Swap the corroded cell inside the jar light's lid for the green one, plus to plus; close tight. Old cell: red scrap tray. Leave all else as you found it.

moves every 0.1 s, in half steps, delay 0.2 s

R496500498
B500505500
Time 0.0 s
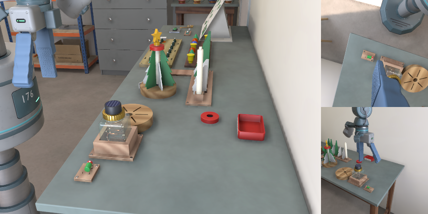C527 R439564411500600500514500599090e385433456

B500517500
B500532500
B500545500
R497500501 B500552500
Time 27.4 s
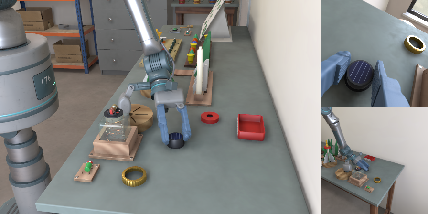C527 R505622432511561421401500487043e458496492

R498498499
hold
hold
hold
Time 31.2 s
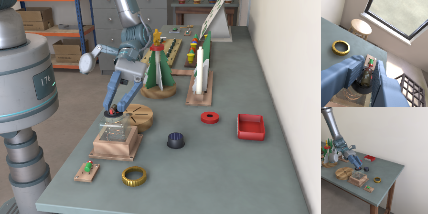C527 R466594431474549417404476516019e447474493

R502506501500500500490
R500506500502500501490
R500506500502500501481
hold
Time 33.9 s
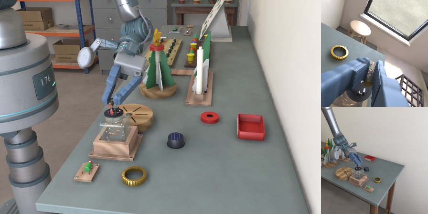C527 R467589429474549417404476516010e444470493

R601496520503462497500
R620502522503456497500
R628510524506454496500
R628516524506454496500
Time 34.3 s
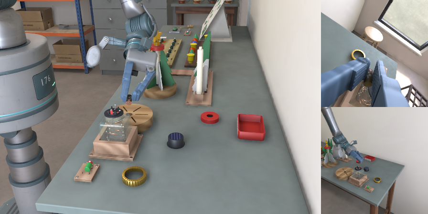C527 R485588432494551414403477493010e446471497

R627518525506454496500
R627522525506456496500
R626526527504456495500
R624530526504456495500
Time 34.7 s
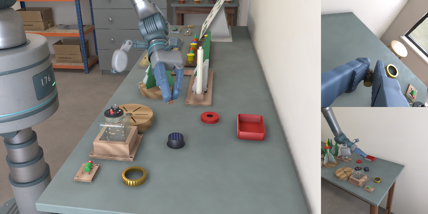C527 R510591437520554418409478464010e449474499

R624532526506454496500
R623536525507454494500
R618540526507456494500
R612544525506458496500
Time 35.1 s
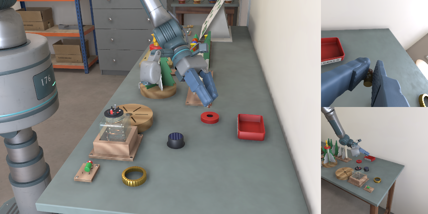C527 R541599444548556433428482433010e455487497

R601544524503460497500
R573536518503468497500
R543526511503478497500
R520510505
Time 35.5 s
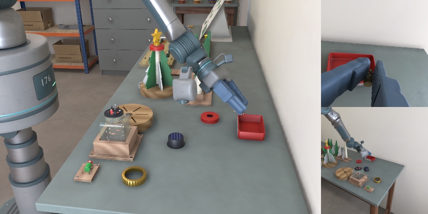C527 R564609449566557452450486415010e460501493

hold
hold
hold
R503510499
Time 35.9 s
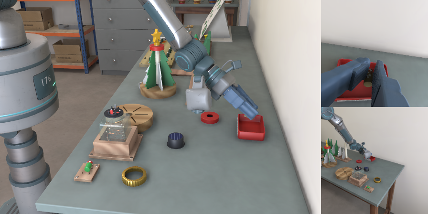C527 R568612450570557457456487411010e460504492

R509524495
R510536493
R507540494
R503532499
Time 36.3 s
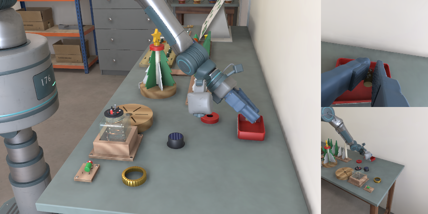C527 R570617449570557457455487411010e461509491

R499518502
R499508502
R499508502500498500510
R499508502500498500508
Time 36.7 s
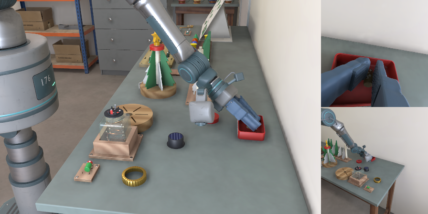C527 R571621449570557457455487411010e462514491

R499508502502500501500
hold
hold
hold
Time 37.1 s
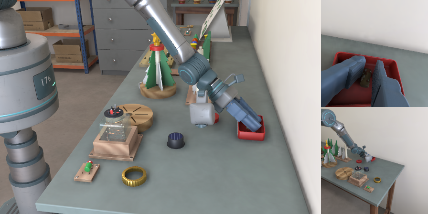C527 R571622449570557457456488411018e462515491

hold
hold
hold
hold
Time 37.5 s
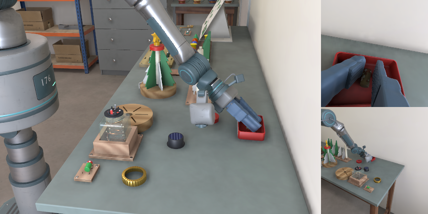C527 R571622449570557457456488411018e462515491

R496488500
R493476501
R490460502501502498500
R487452500506508496500
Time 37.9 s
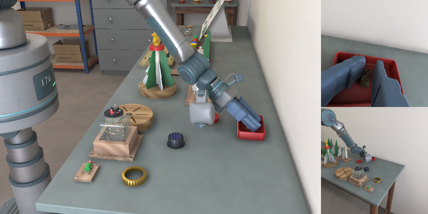C527 R571620449570557457456488411018e462512491

R474456495519520493500
R461466489533536486500
R448476483544550481500
R440484477552560478521
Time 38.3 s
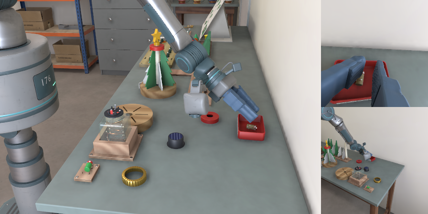C527 R566612448567559455443503418018e459502491

R433488474554566474500
R429488472552568473500
R429486472550570472500
R429484472548572472500
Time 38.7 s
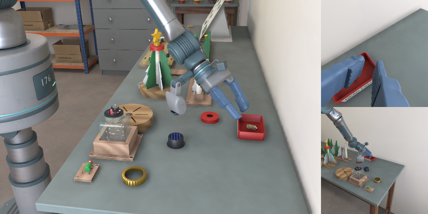C527 R554610443558565451419538455028e457495490

R428486474546572471500
R428486474544572472500
R428486474540574470500
R428486474538576469500
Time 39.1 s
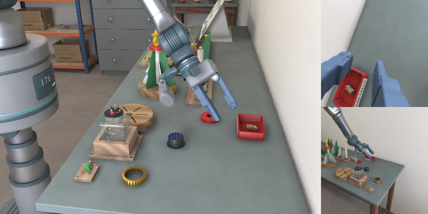C527 R539607437546573449423562519039e452486487

R428486474538576471500
R430488475536576470500
R430488475532576469500
R429490476531578470500
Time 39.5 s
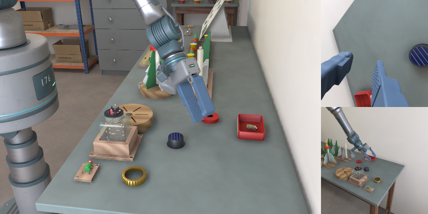C527 R524604430534579449465561571039e447479484

R430490475529578469500
R434490476527578470500
R431492477526580472500
R433492478524582471500
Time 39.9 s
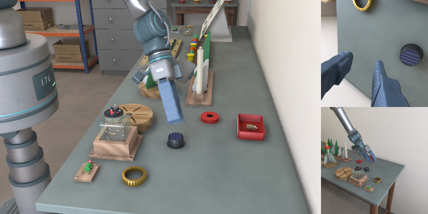C527 R508602423522585452535539585039e440471479

R433494478522582471500
R436494477521582472500
R435496479521582474500
R435500479519582473500
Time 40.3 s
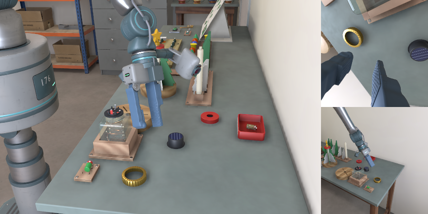C527 R494601418513590458585512551039e434467474

R437500480518582475500
R437502480517584477500
R439506481515584476500
R439508479514584478500
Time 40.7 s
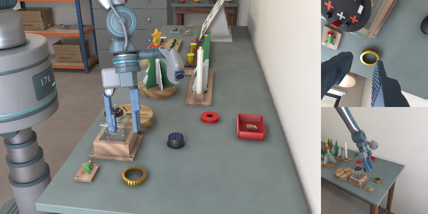C527 R480602413506594465599490489039e429465468

R441512480515586481500
R442516482515586481500
R442522482515586483500
R444528483514586484500
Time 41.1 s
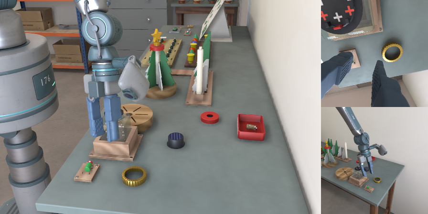C527 R467606408502597475568480430039e423466461

R450536484513582486500
R456540486511576490500
R467536491510558493500
R478524494506536496500
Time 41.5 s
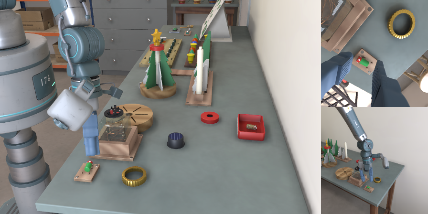C527 R457614404500599485511485402039e420470453

R487510499502518496500
hold
hold
hold
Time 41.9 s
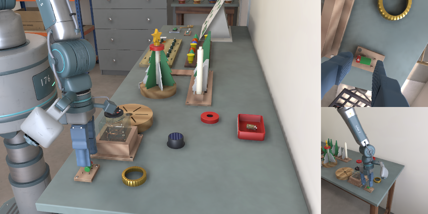C527 R454617403500599488493488401039e419473450

R501506503499500502500
R500514504501502503500
R499520506501502503500
R500518504
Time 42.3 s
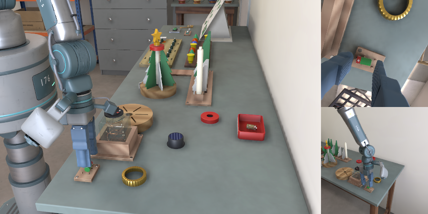C527 R454619403499599488493488401039e420474449

R499514506
R499506506
R497500505
hold
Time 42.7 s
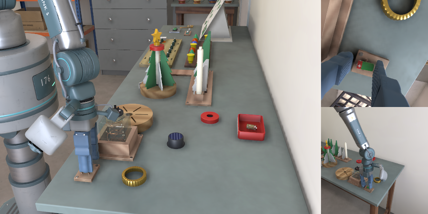C527 R454623404498599488492488401039e421477449

hold
R499498502498500499480
hold
R499496502500500500500
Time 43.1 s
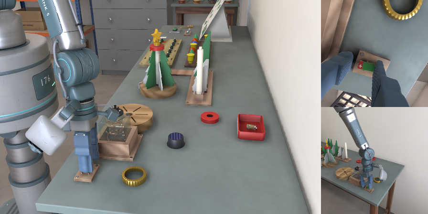C527 R454623404498599488492488401039e422477449

hold
hold
hold
hold
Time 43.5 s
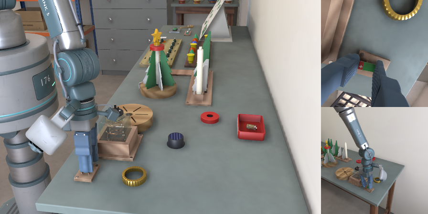C527 R454623404498599488492488401028e422477449

hold
R497492501
R499484502500498500500
R501468507500488500500
R503450512501472503500
R506432520500448504500
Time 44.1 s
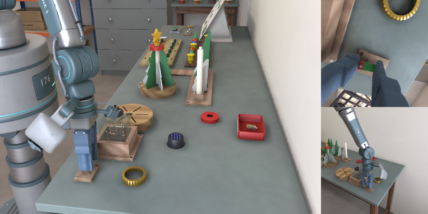C527 R454620404499599488496488401028e421474450

R511426529501426507500
R515428533501414507500
R516438536503410508500
R516446538503406508500
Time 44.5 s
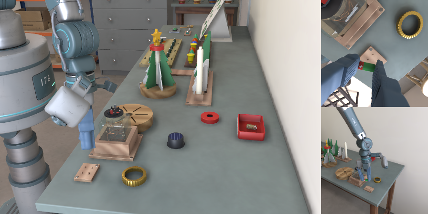C527 R457605410500599488546489412028e417463458

R515454540503406508500
R516460538501406507500
R515464540503406508500
R517468539503406508500
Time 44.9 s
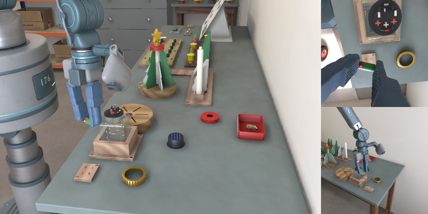C527 R460596417502599490589494455028e416457464

R517472539503406508500
R515476540503406508500
R515480540501406507500
R516486538501406507500
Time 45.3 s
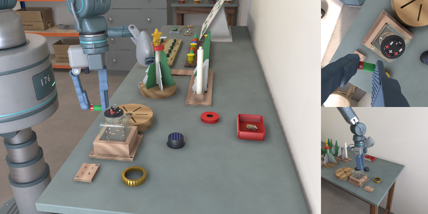C527 R464589426502600493594501534028e415452471

R514492537502406510500
R513500534503410508500
R512506532503418508500
R507508523502438505500
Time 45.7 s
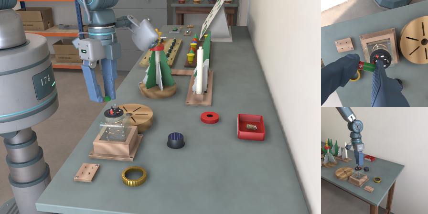C527 R468588434500600494549505587028e417451475

R504508515501460503500
R500504509502480501500
hold
R499496502
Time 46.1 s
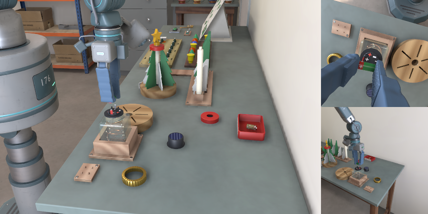C527 R469590437499600495518505598028e419452476

hold
R499498502497500501500
R498500504492500503500
R497504505488500501500
R499508506491500500500
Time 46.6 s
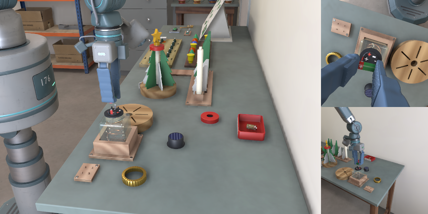C527 R469590437499600494517506598028e419452476

R499512502
R497512501
R497510501
R498506504
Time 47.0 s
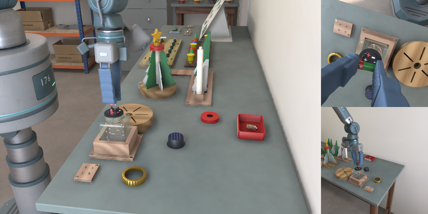C527 R469593438498599489517511598028e421453477

R498504504
R499500506
R499498506
R499498506
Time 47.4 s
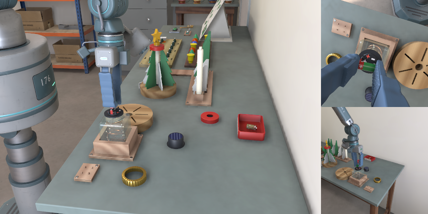C527 R469595438498599489517511598028e422454477

R499498506504500500500
R498498504510500498500
R497498501515500496500
R497500501520500496500
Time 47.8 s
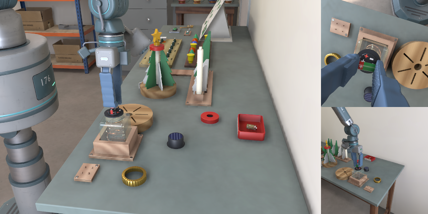C527 R469595439498600490517510598028e422454476

R499500502519500498500
R499500502515500496500
R499500502512500497500
R497502501514500498500
